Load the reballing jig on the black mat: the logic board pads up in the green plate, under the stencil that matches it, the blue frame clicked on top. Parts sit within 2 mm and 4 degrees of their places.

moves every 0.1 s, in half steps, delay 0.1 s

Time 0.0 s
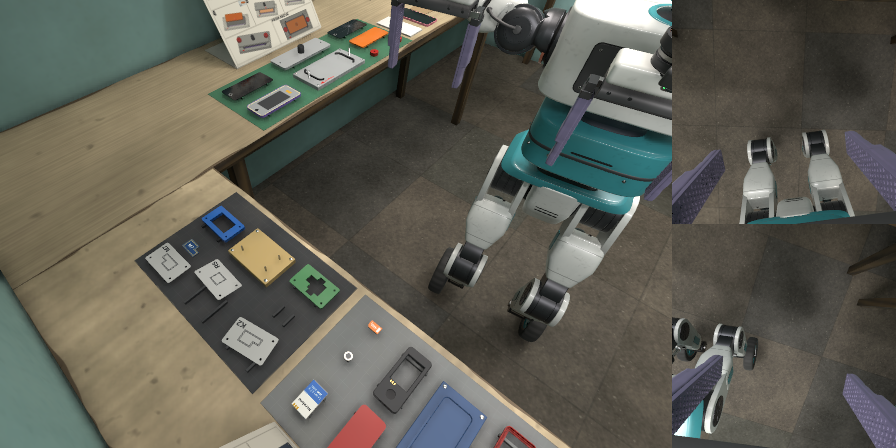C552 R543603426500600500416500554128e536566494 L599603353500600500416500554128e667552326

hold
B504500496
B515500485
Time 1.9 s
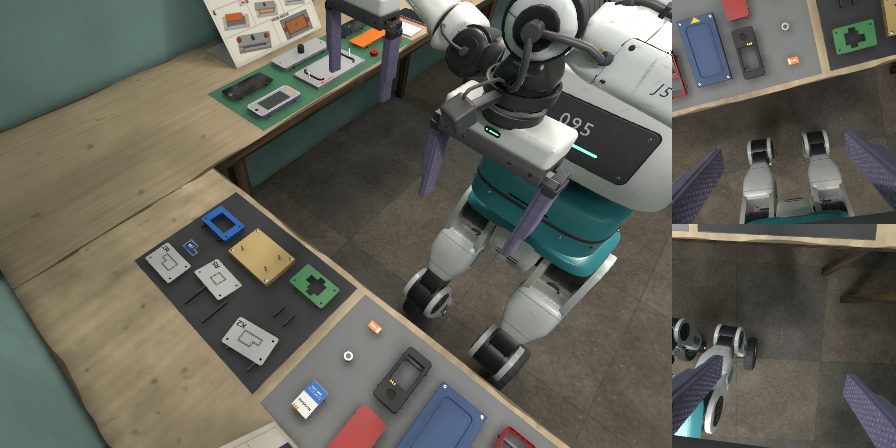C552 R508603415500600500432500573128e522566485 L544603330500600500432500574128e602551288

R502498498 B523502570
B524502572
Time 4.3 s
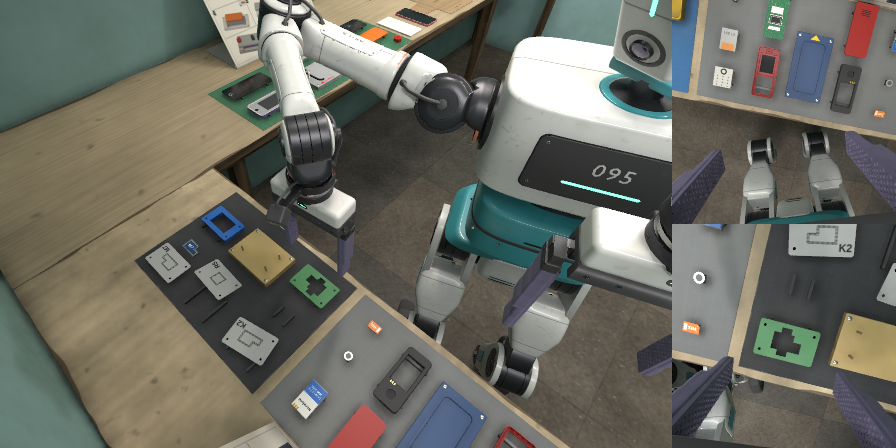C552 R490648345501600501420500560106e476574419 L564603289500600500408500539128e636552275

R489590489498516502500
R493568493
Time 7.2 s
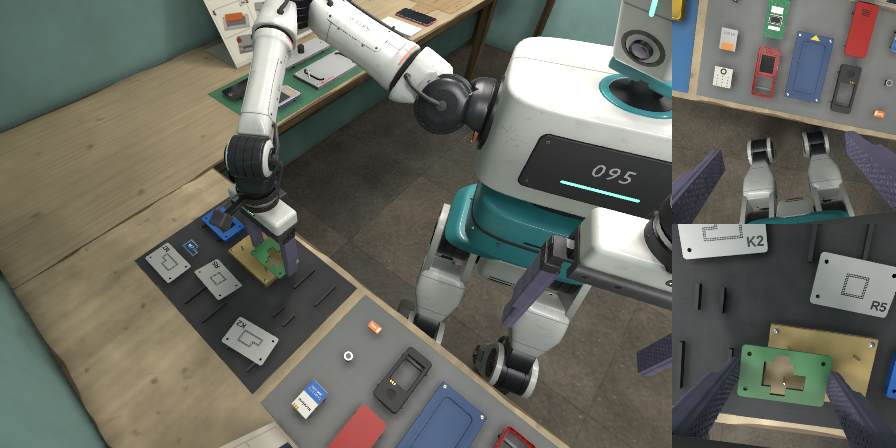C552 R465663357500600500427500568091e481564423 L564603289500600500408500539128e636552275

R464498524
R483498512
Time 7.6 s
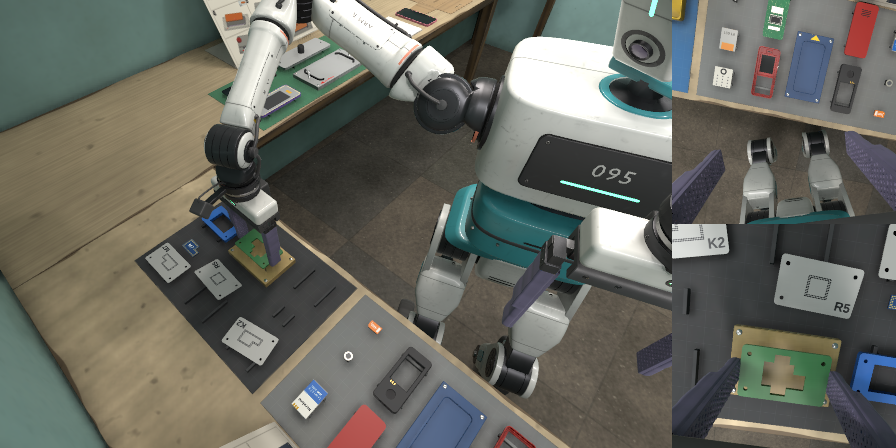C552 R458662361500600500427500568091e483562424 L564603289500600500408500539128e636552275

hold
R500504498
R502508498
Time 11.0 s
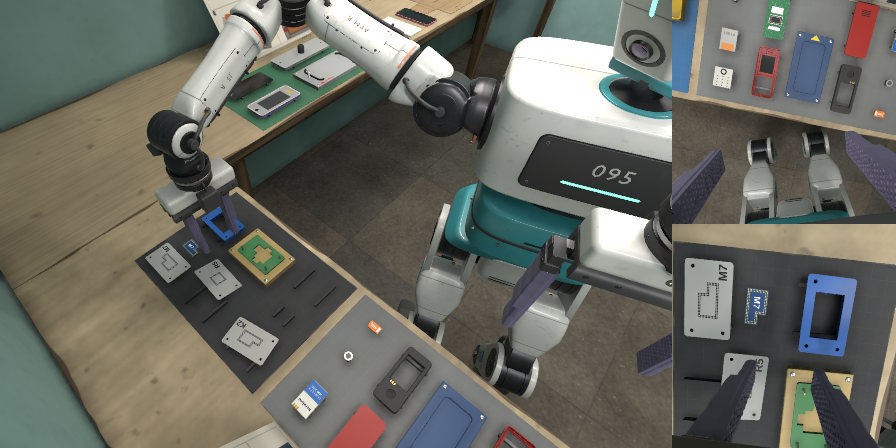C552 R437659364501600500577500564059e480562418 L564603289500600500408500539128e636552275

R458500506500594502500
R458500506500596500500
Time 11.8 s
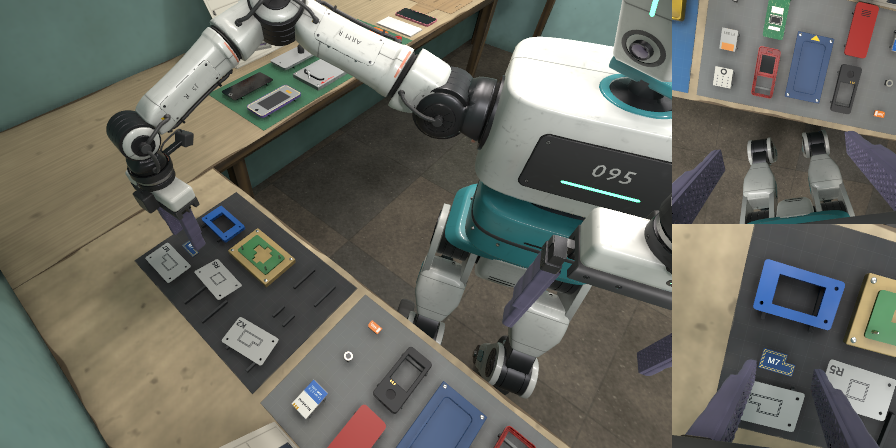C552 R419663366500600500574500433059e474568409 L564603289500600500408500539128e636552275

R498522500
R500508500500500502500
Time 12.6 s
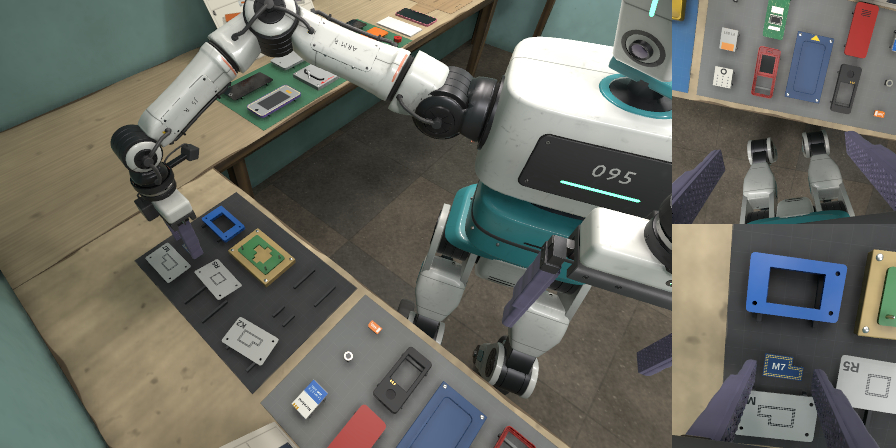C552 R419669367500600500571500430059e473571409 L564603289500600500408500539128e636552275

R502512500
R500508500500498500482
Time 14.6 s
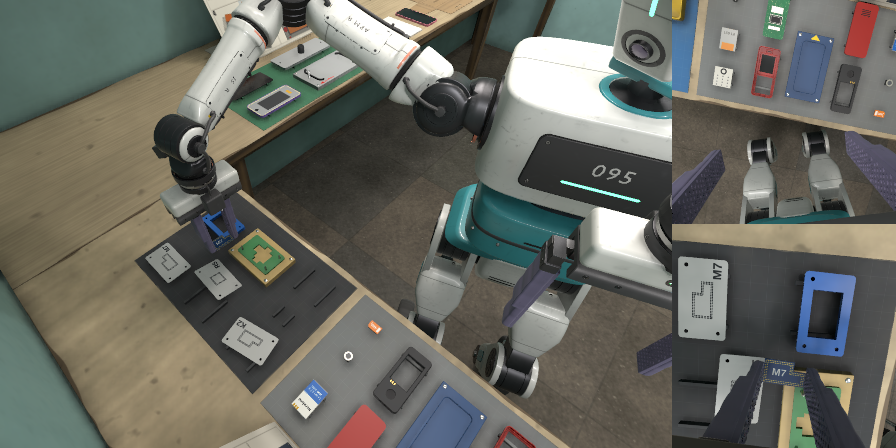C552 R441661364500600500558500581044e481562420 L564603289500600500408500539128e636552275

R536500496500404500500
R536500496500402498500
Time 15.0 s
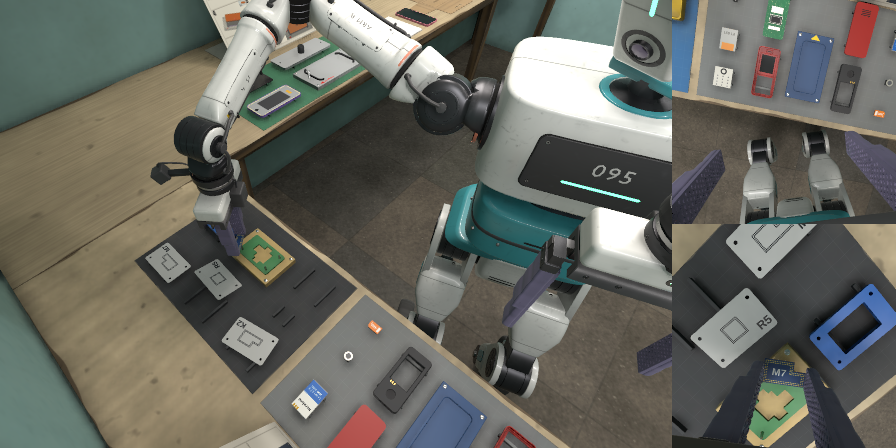C552 R448661363500600500497500600044e482562422 L564603289500600500408500539128e636552275

R540504494500408500500
R540508494500416500500
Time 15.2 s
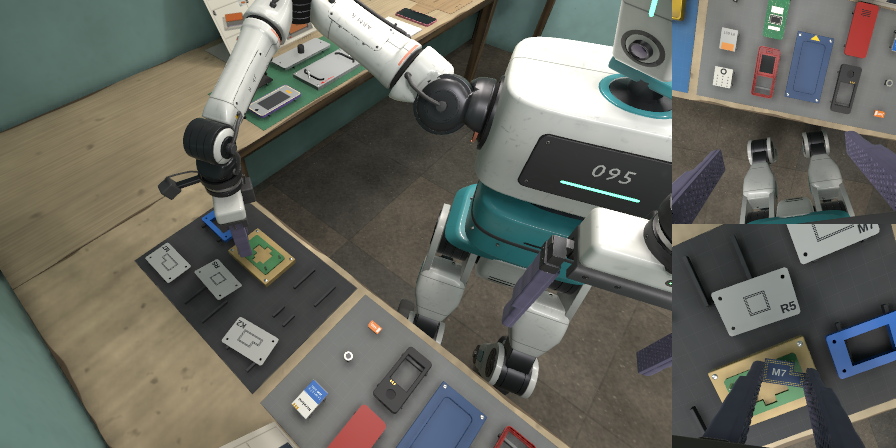C552 R452661362500600500462500592044e483562423 L564603289500600500408500539128e636552275

R532518495500444498500
R520526496500474498500
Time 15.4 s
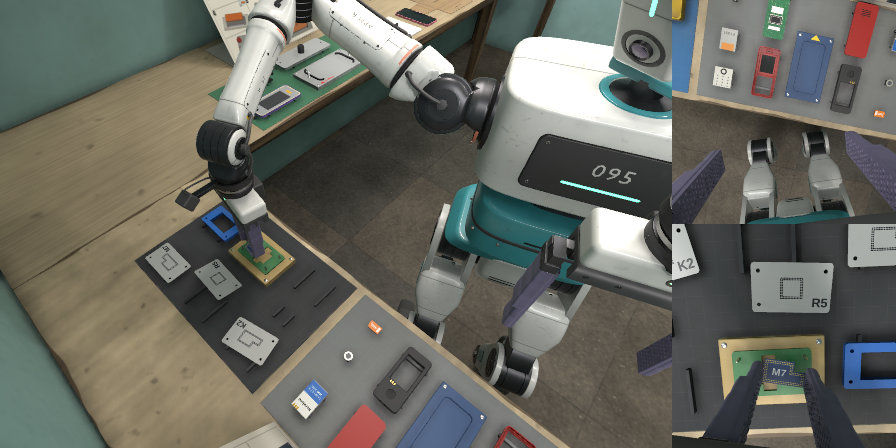C552 R456662362500600500434500576044e483562424 L564603289500600500408500539128e636552275

R510520499
hold
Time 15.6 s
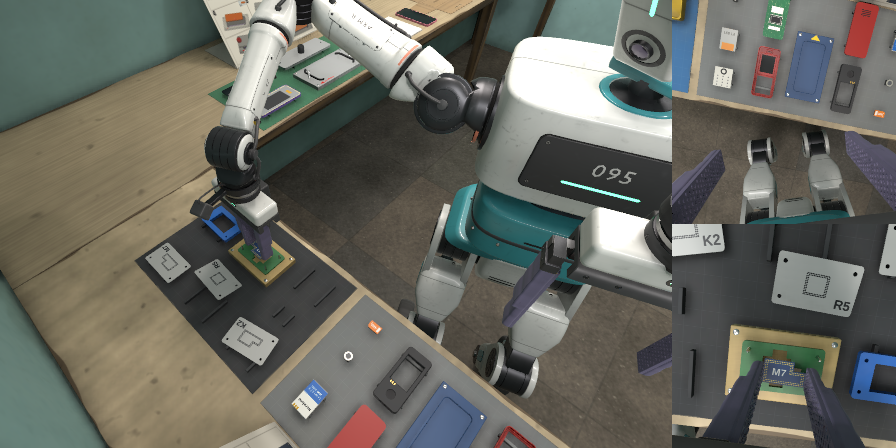C552 R459665361500600500426500568044e483564424 L564603289500600500408500539128e636552275

hold
hold
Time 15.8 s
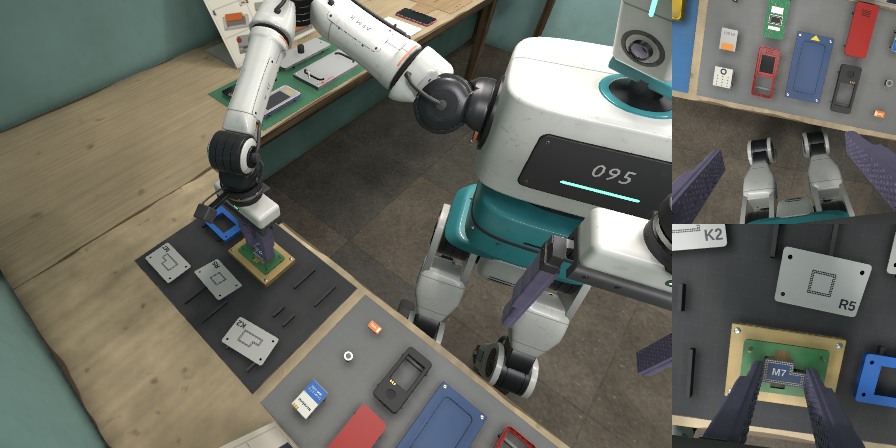C552 R459666362500600500426500567044e483564424 L564603289500600500408500539128e636552275

R500502498500500502500
R500504498500498502500
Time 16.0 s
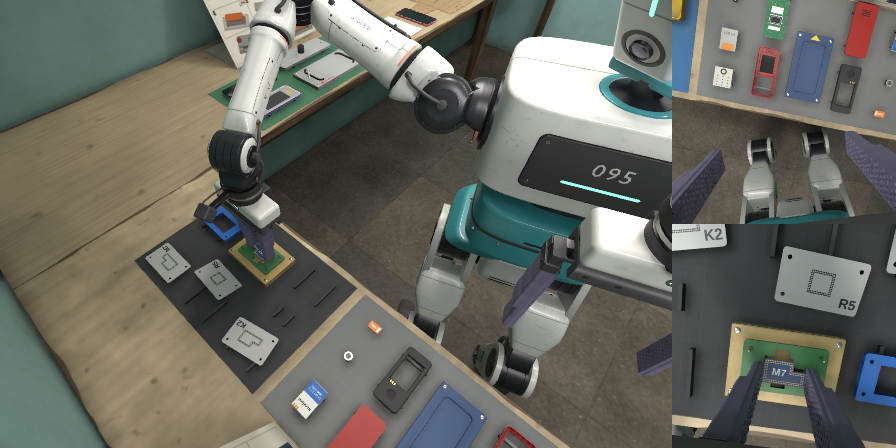C552 R459666362500600500426500568044e483564424 L564603289500600500408500539128e636552275

R502506500
R500508500
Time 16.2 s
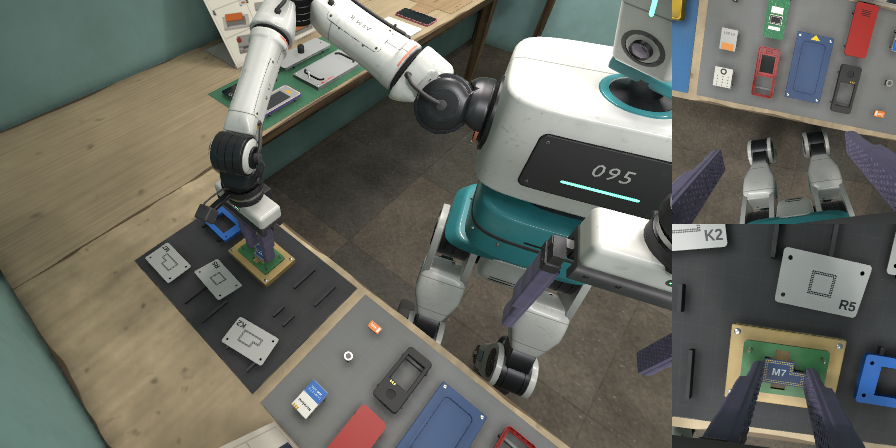C552 R459666361500600500426500567044e482564424 L564603289500600500408500539128e636552275

R500506500
R500504500
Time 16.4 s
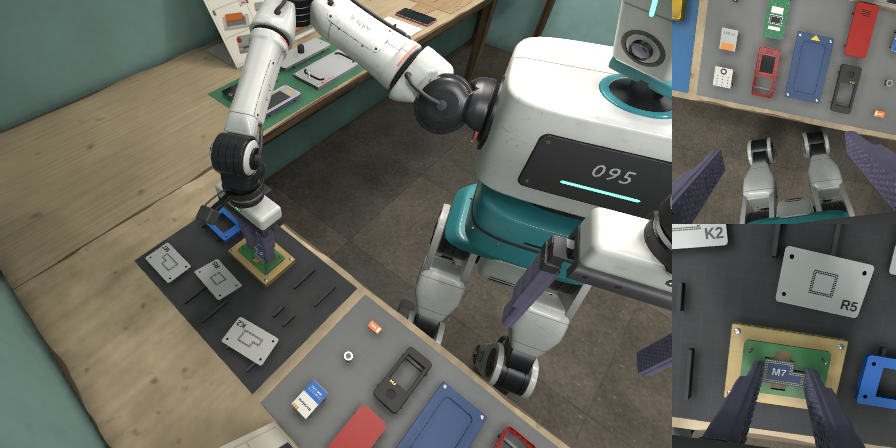C552 R459667361500600500426500567044e482564424 L564603289500600500408500539128e636552275

hold
hold
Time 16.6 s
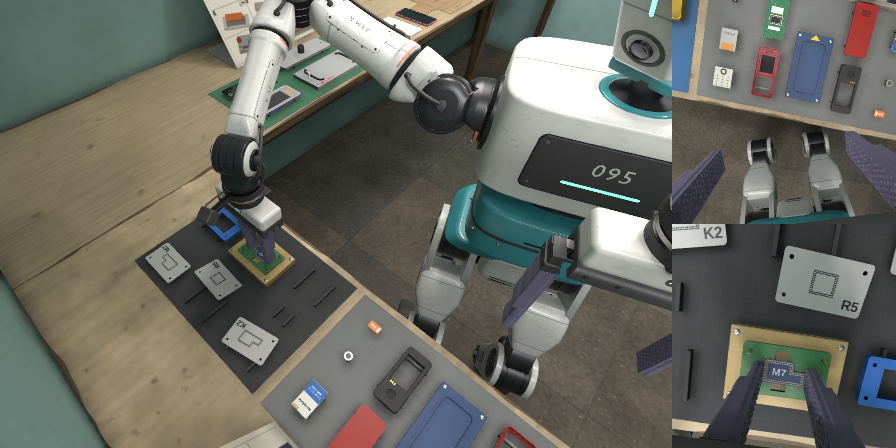C552 R459667361500600500426500567044e482564424 L564603289500600500408500539128e636552275

hold
R500500500500500500510
R500500500500500500509
hold
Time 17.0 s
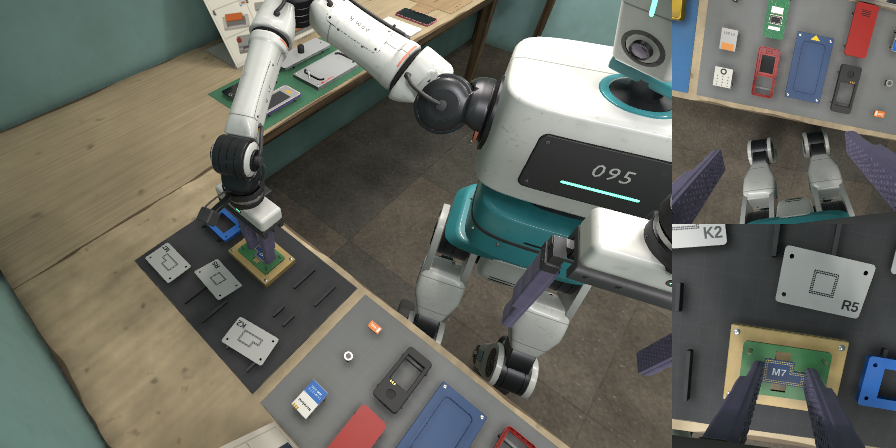C552 R459667361500600500426500567044e482564424 L564603289500600500408500539128e636552275

R500500500
hold
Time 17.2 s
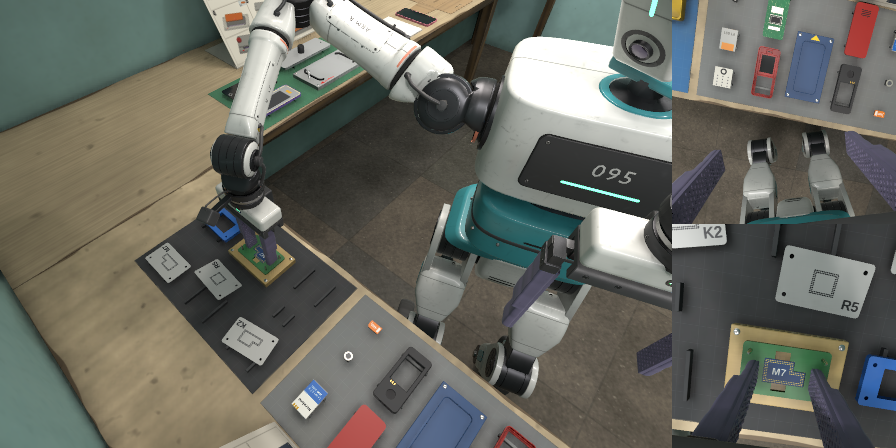C552 R459667361500600500426500567053e482564424 L564603289500600500408500539128e636552275

hold
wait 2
R500478500
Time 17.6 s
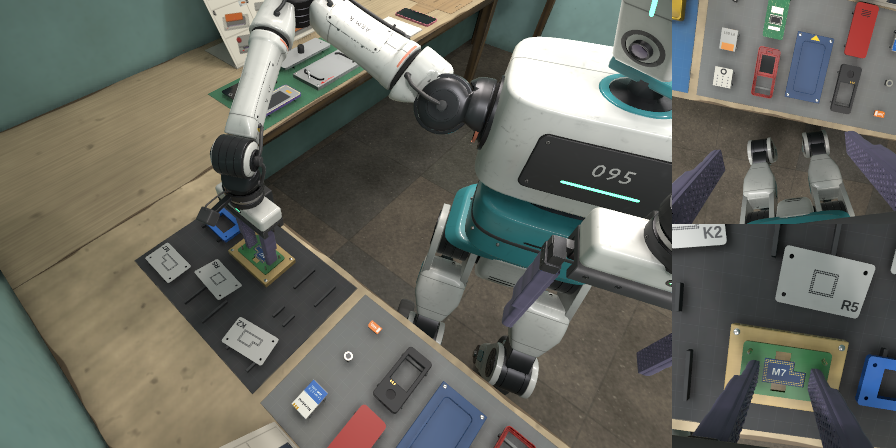C552 R459667361500600500426500567053e482564424 L564603289500600500408500539128e636552275

R492460499500506500518
R462458498500532500500
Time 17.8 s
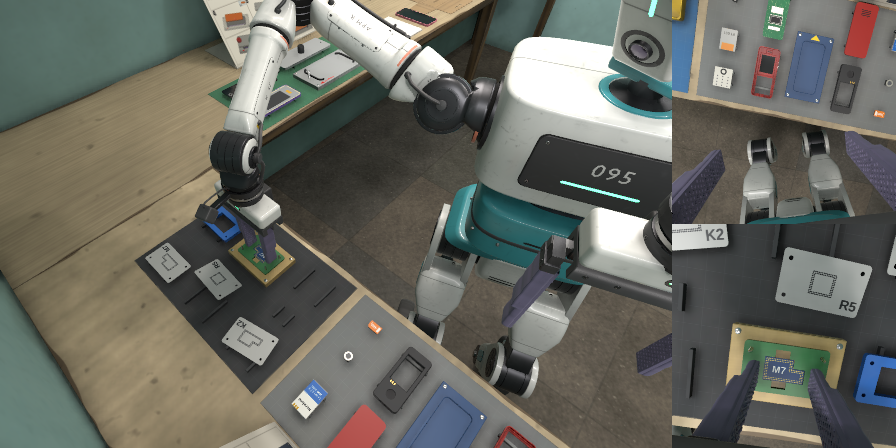C552 R459664361499600500426499567053e483564424 L564603289500600500408500539128e636552275

R429470495500560500500
R411484493500580498500
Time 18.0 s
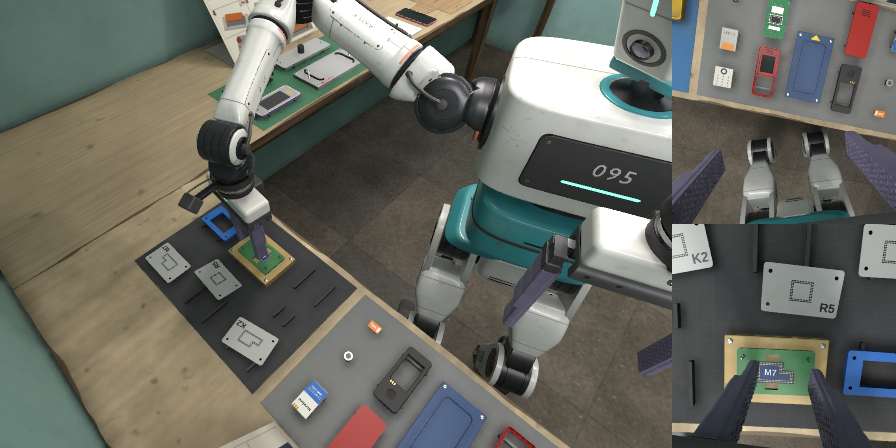C552 R451659361499600500443499582053e482564423 L564603289500600500408500539128e636552275

R403496492498592500500
R399500492498596502500
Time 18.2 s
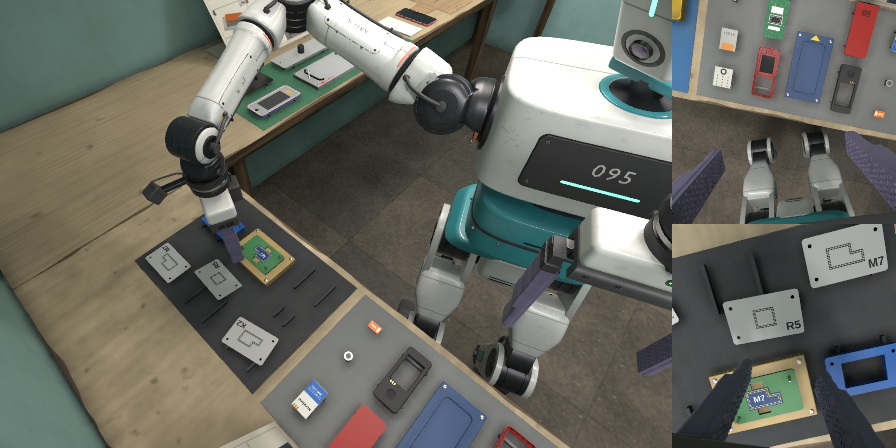C552 R443659360500600500466500594071e480566422 L564603289500600500408500539128e636552275

R401500492500594502500
R411500493500586502500
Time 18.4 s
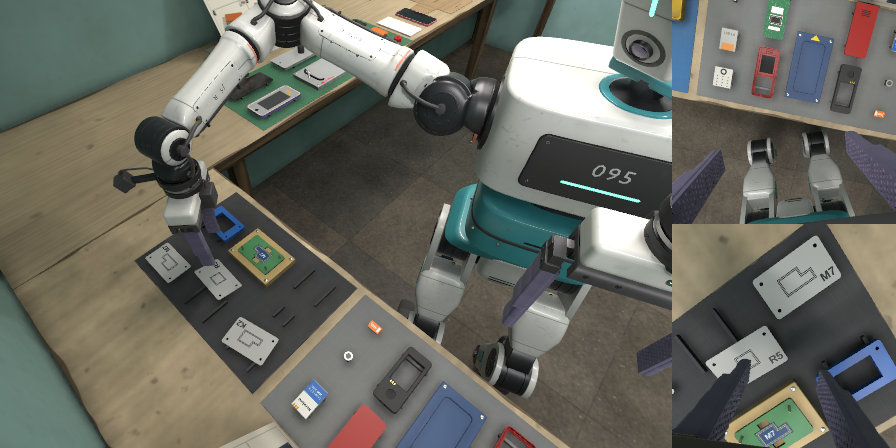C552 R432658359500600500501500600071e477570418 L564603289500600500408500539128e636552275

R419500492500576502500
R421506494500568502500
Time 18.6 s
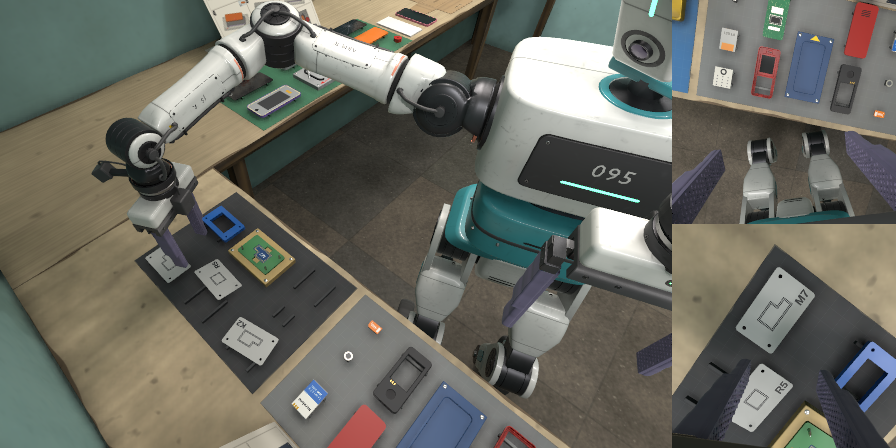C552 R423658358500600500532500595071e473578415 L564603289500600500408500539128e636552275

R426528500500562502500e483642447
R441544498500548502500e488594441
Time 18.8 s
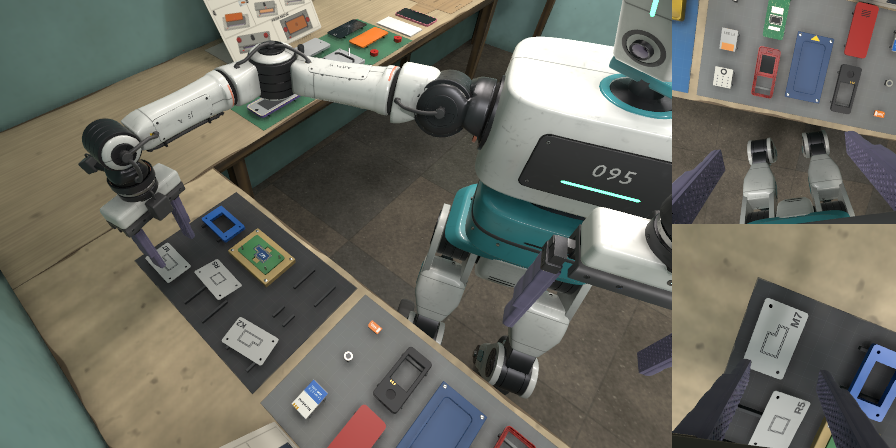C552 R413661358501600499560500580071e469599407 L564603289500600500408500539128e637552275

R469542493502524504500
R490534497502506504500
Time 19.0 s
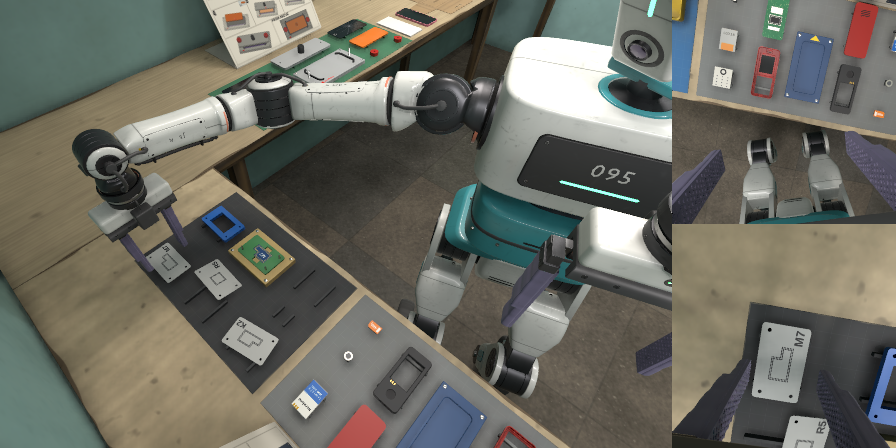C552 R410666357501600499568500573071e469605402 L564603289500600500408500539128e636552275

R496518500
hold
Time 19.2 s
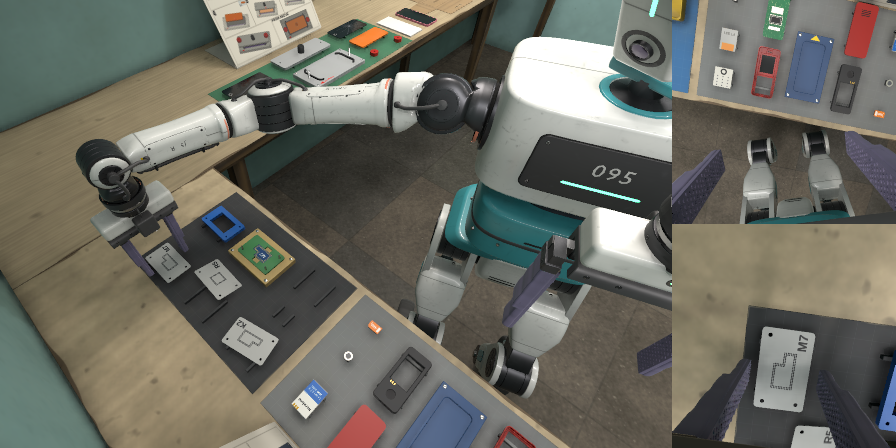C552 R409668357501600500568500573071e469605402 L564603289500600500408500539128e636552275

hold
hold
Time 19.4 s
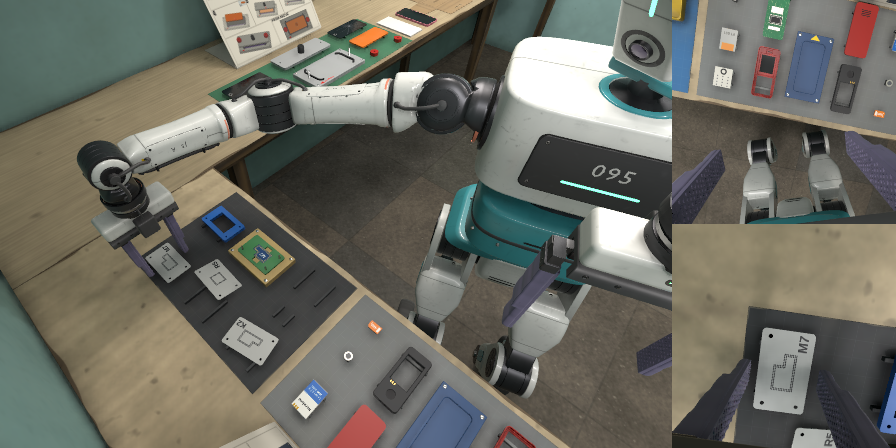C552 R409668357500600500568500573071e469605402 L564603289500600500408500539128e636552275

hold
R498504500
R498508500
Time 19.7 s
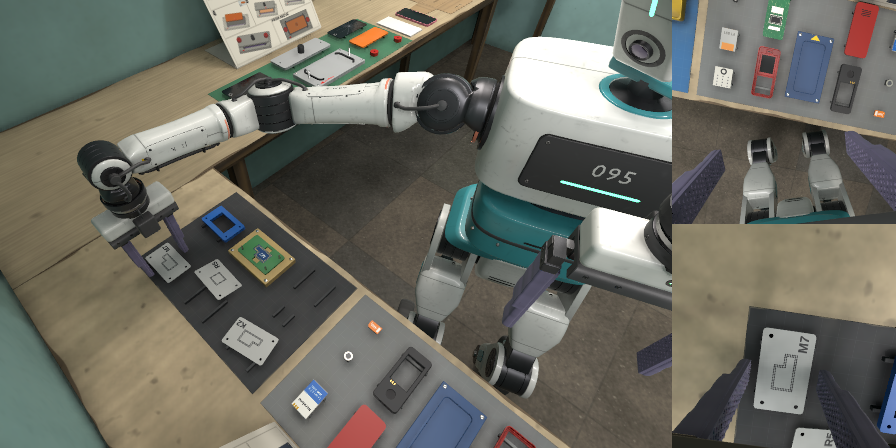C552 R409668357500600500568500574071e469605403 L564603289500600500408500539128e636552275

R500510500
R500508500
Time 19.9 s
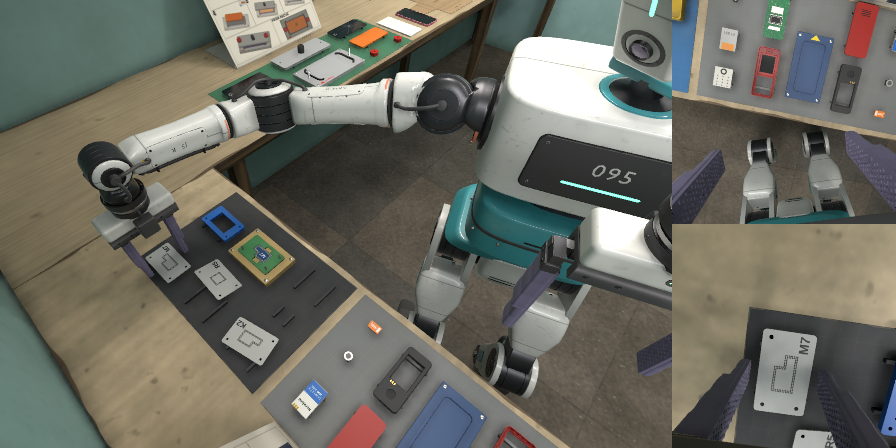C552 R409669357500600500568500574071e469605402 L564603289500600500408500539128e636552275

hold
hold
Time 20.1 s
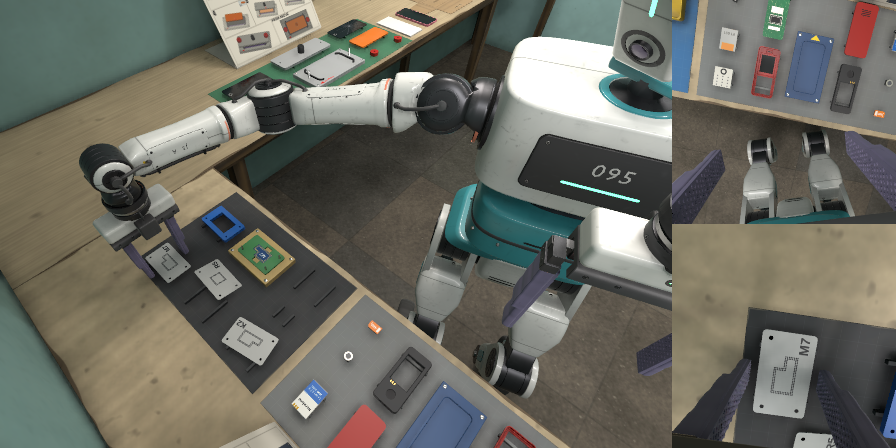C552 R409670357500600500568500574071e469606402 L564603289500600500408500539128e636552275

R500500500500500500482
hold
hold
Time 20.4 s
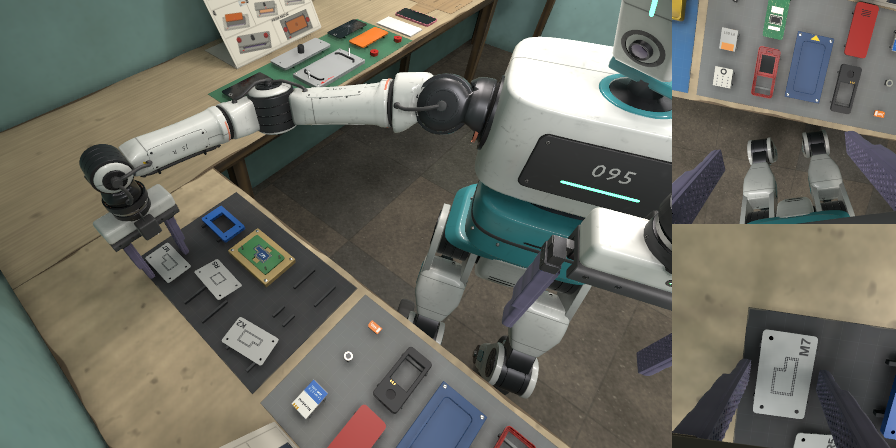C552 R409670357500600500568500574070e469606402 L564603289500600500408500539128e636552275

hold
R500496500500500500494
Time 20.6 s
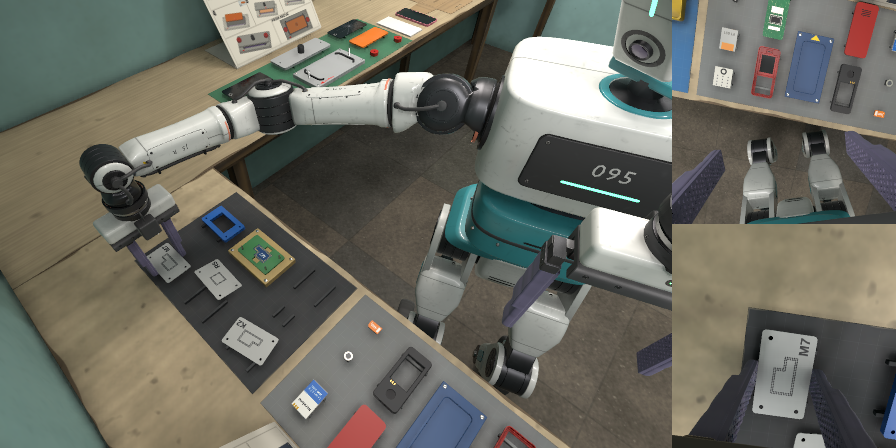C552 R409670357500600500568500574056e469606402 L564603289500600500408500539128e636552275

R504480500
R512462501
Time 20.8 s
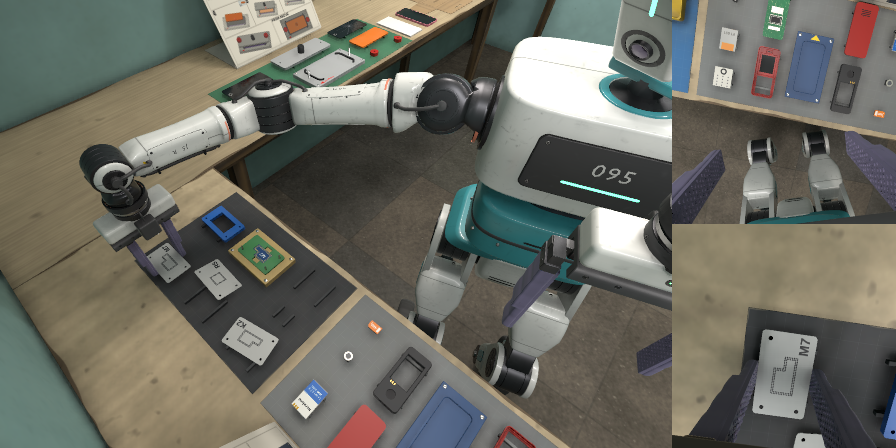C552 R409670357500600500568500574055e469606402 L564603289500600500408500539128e636552275

R540462502
R573474503500498500500e517368567
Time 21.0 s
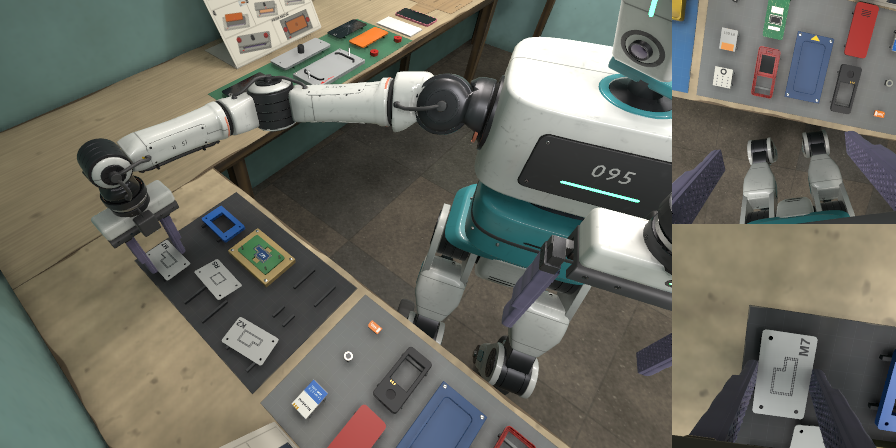C552 R410666357499600500568500574055e469603404 L564603289500600500408500539128e636552275

R597488504e528336553
R609496509e536366541
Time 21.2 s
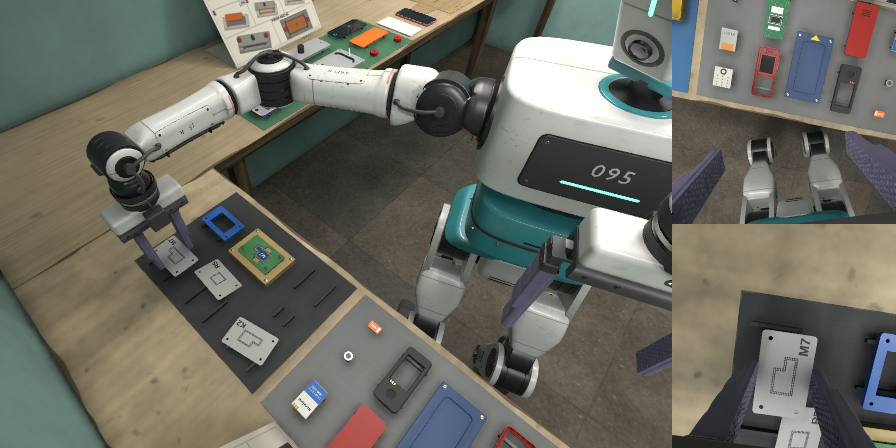C552 R420663358498600501567501574055e472581414 L564603289500600500408500539128e636552275

R611502509498502496500
R609502509
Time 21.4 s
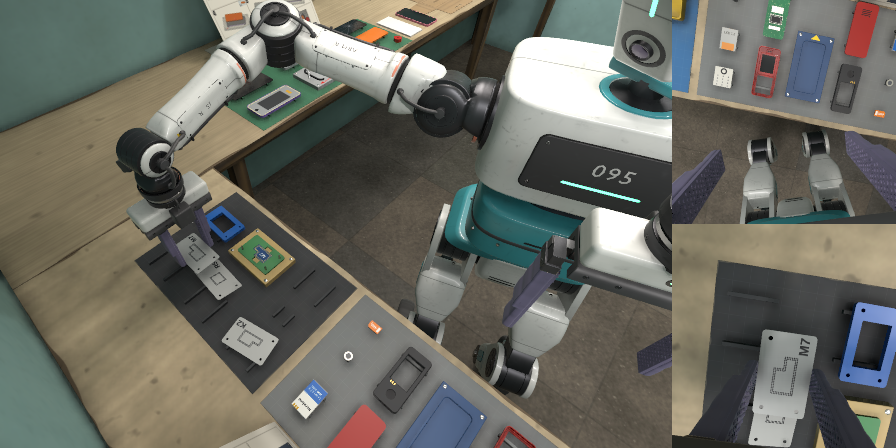C552 R429662358498600501567501574055e474575415 L564603289500600500408500539128e636552275

R607502509
R599500508
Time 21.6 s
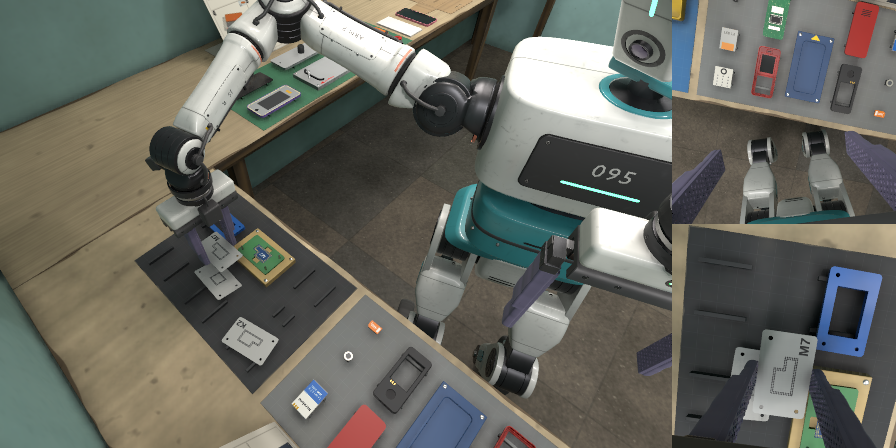C552 R440663359498600500567501574055e478566419 L564603289500600500408500539128e636552275

R575500504
R551502503
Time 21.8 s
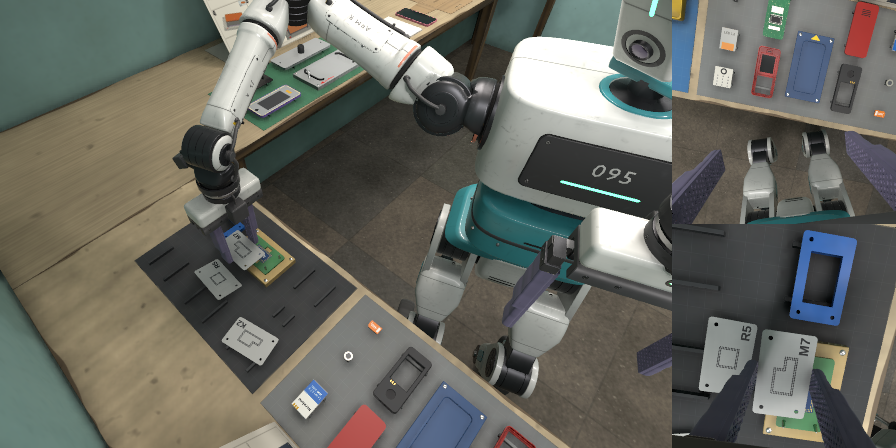C552 R454663361498600500567501574055e483559421 L564603289500600500408500539128e636552275

R526502501
R510500501500500498500
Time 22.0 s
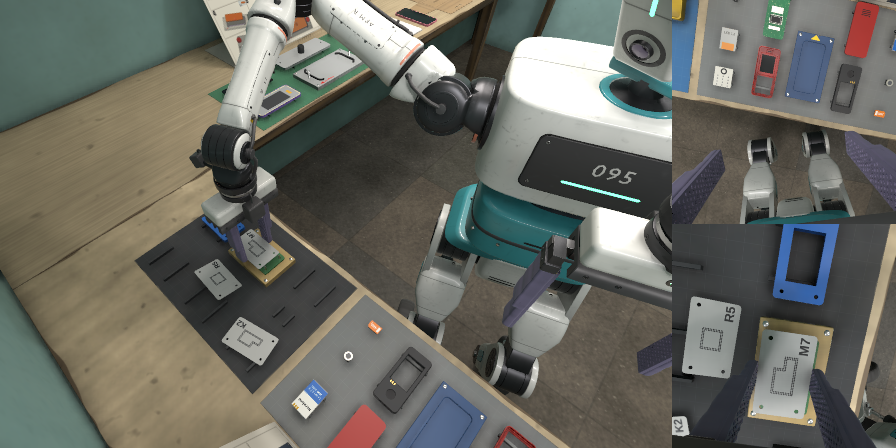C552 R458663361499600500567501574055e484558422 L564603289500600500408500539128e636552275

hold
hold
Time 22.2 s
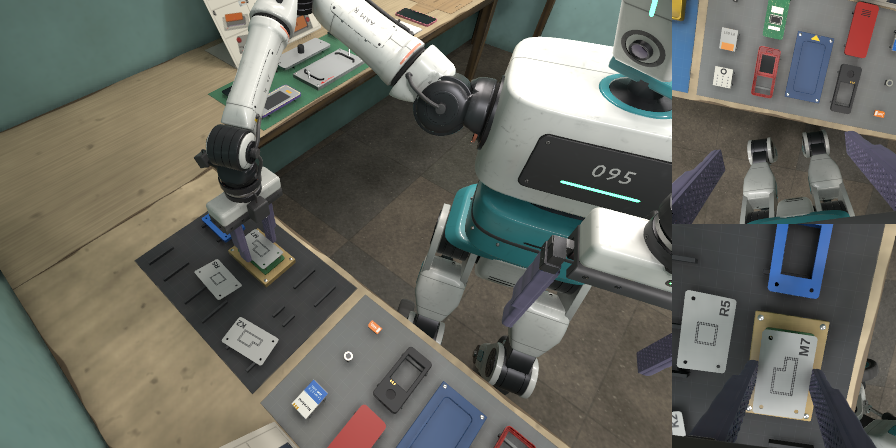C552 R458663361499600500567500574055e484558422 L564603289500600500408500539128e636552275

R500504500
R500506498
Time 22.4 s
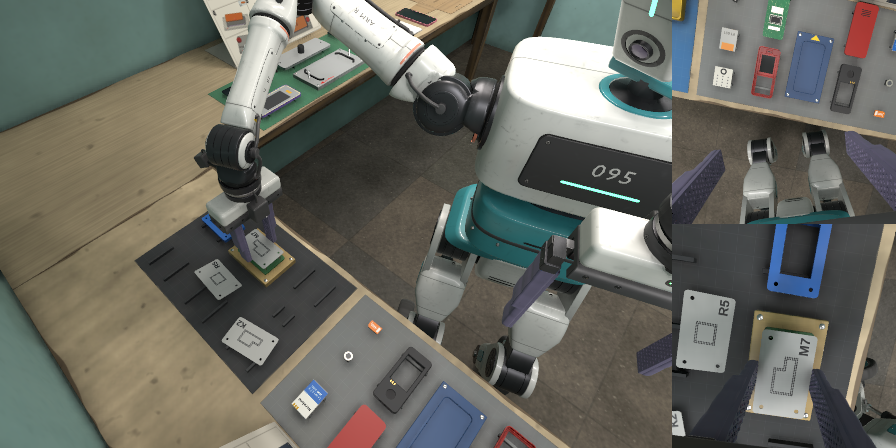C552 R458663361500600500567500574055e484558422 L564603289500600500408500539128e636552275

R500508500
R498508500
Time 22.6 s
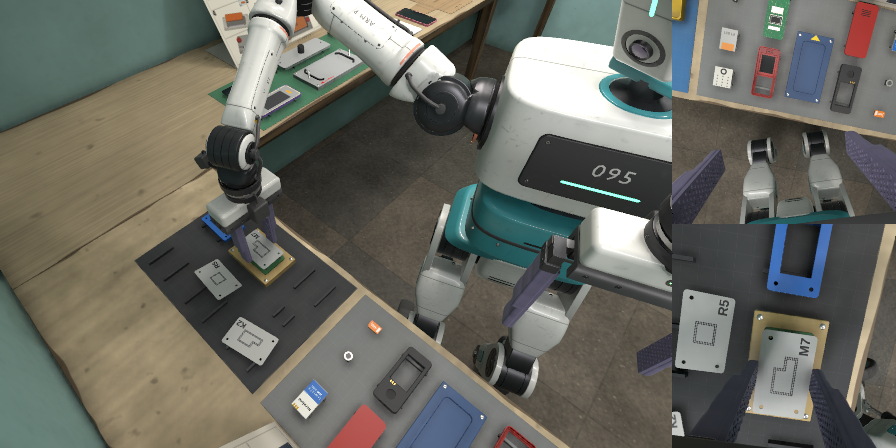C552 R459663361500600500567500574055e484559422 L564603289500600500408500539128e636552275

R500510500
R500510500
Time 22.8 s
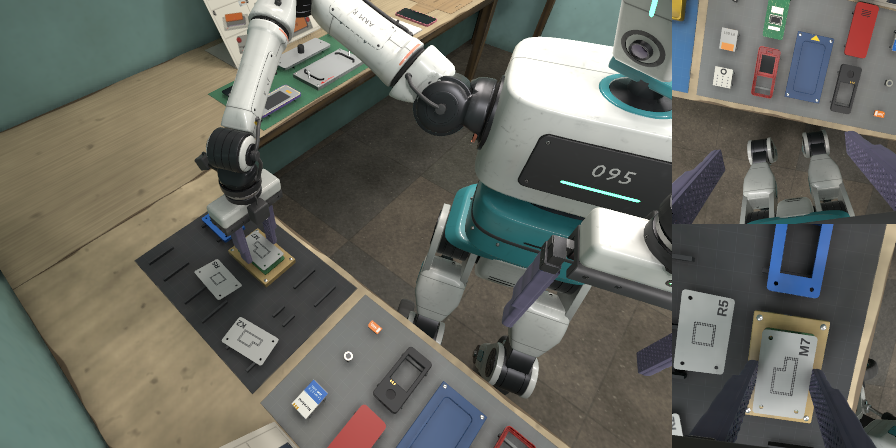C552 R458664361500600500567500574055e483559421 L564603289500600500408500539128e636552275

R500510500
R500510500
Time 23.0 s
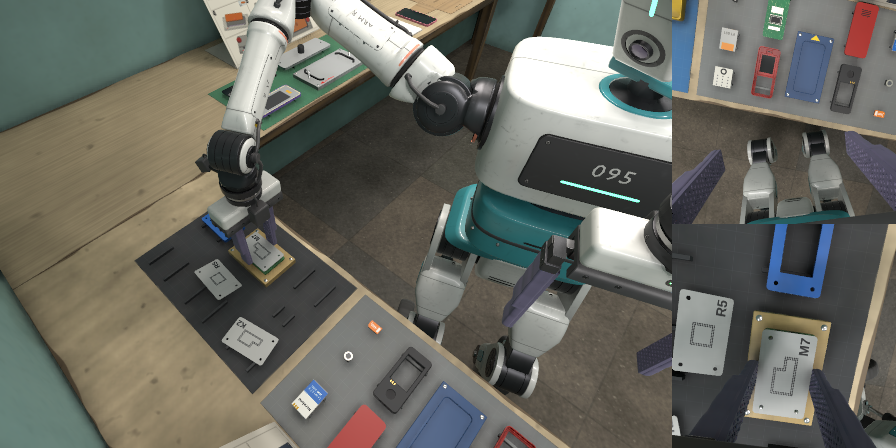C552 R458665361500600500567500574055e483559421 L564603289500600500408500539128e636552275

R500510500
R500506500
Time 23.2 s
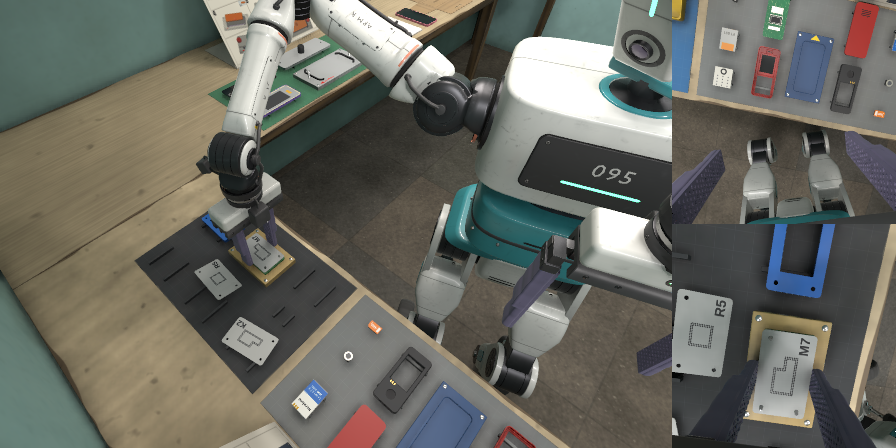C552 R458667361500600500567500574055e482560421 L564603289500600500408500539128e636552275

R500502500
hold
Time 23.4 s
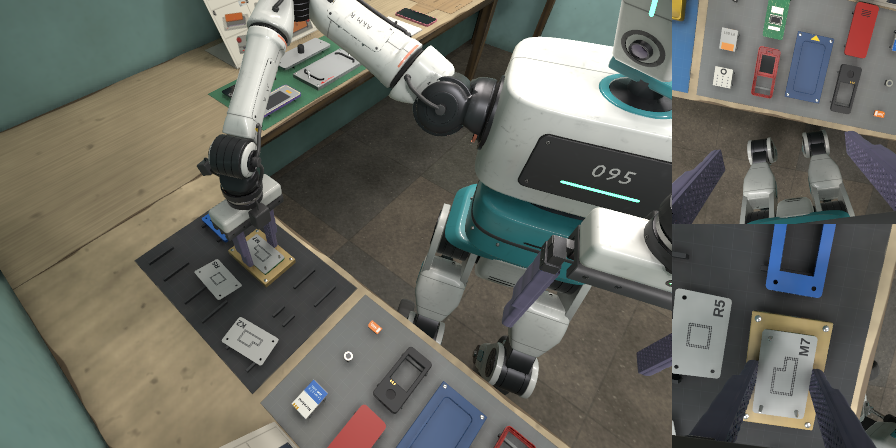C552 R458667361500600500567500574055e482560421 L564603289500600500408500539128e636552275

hold
R500502500500500500511
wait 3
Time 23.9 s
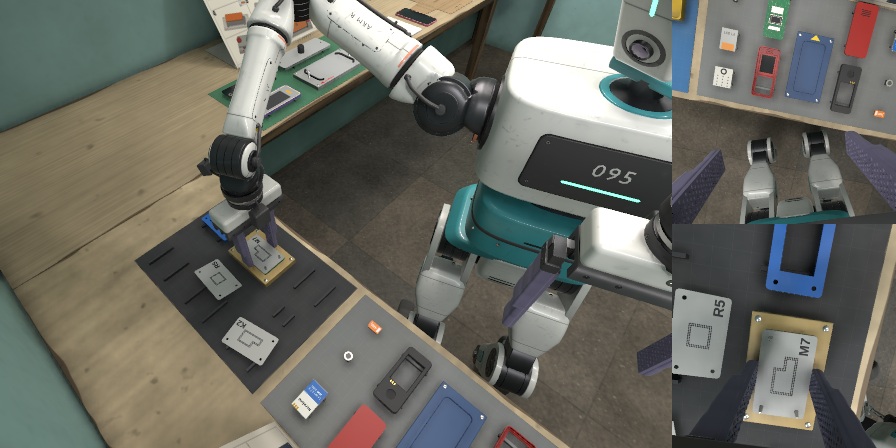C552 R458667361500600500567500574063e482560421 L564603289500600500408500539128e636552275

hold
hold
